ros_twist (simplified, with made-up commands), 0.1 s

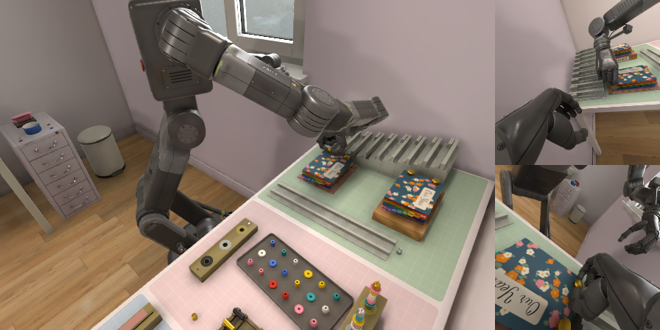R 452 -172 37, -3 4 -100, -53 85 5, 6, tips 18 31 106, 18 61 107, 6 44 70, -9 40 62, -20 39 56. L 433 56 112, -7 -37 -93, -80 58 -18, 31, tips 15 -24 124, 21 -70 125, 4 -69 125, -12 -70 122, -28 -72 109. Base. Camera -50 -902 644, 20 77 -60, 95 -30 -7

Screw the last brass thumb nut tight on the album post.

right_twist: {linear: {x: 0.001, y: -0.010, z: -0.005}, angular: {x: -0.02, y: -0.03, z: -2.08}}
right_gripper: {position: 0.000}
right_thumb: {thumb_x: 0.000, thumb_y: 0.000, thumb_z: 0.000}
right_index: {index_x: 0.000, index_y: 0.000, index_z: 0.000}
right_middle: {middle_x: 0.000, middle_y: 0.000, middle_z: -0.018}
right_ring: {ring_x: -0.004, ring_y: -0.002, ring_z: -0.014}
right_little: {little_x: 0.000, little_y: 0.000, little_z: 0.000}
left_twist: {linear: {x: -0.003, y: -0.002, z: 0.002}, angular: {x: 0.00, y: 0.00, z: 0.00}}
left_gripper: {position: 0.031}
left_thumb: {thumb_x: 0.000, thumb_y: 0.000, thumb_z: 0.000}
left_index: {index_x: 0.000, index_y: 0.000, index_z: 0.000}
left_middle: {middle_x: 0.000, middle_y: 0.000, middle_z: 0.000}
left_ring: {ring_x: 0.000, ring_y: 0.000, ring_z: 0.000}
left_little: {little_x: 0.000, little_y: 0.000, little_z: 0.000}
cmd_vel: {linear: {x: 0.000, y: 0.000}, angular: {z: 0.00}}
